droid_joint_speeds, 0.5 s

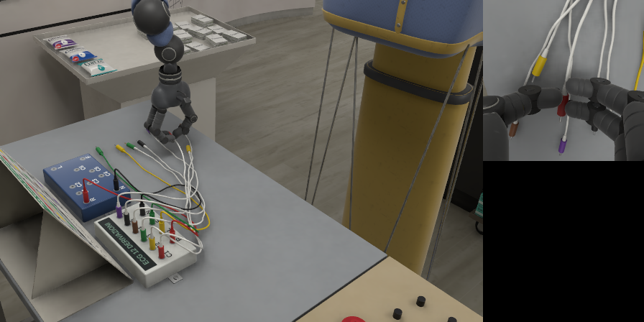R joints 58 69 -91 121 -68 -25 150, 488 -416 44, 0 0 -100, 97 -22 0, 2, tips 0 -13 158, 15 12 159, -15 13 160. Torso joints 926. Base. Camera 1382 607 836, -64 -55 -54, -67 75 3

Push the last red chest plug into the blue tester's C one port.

[0.05, 0.01, 0.04, 0.06, -0.08, 0.05, 0.06, 1.00, 0.000, 0.005, -0.003, 0.000, -0.006, -0.002, 0.000, -0.004, -0.002, 0.000, 0.000, 0.000, 0.000]
